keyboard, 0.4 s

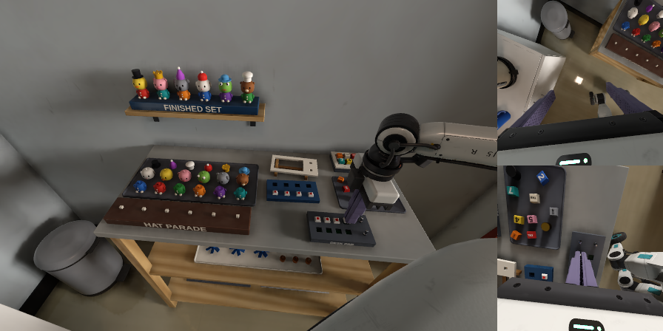R 268 473 321, 0 100 0, -9 0 -100, 3. L -475 207 156, 0 100 0, 88 0 48, 128. Base. Head -29 42. Camera 518, 0 67 74, 100 0 0

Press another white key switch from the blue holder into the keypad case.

R> f13 x3
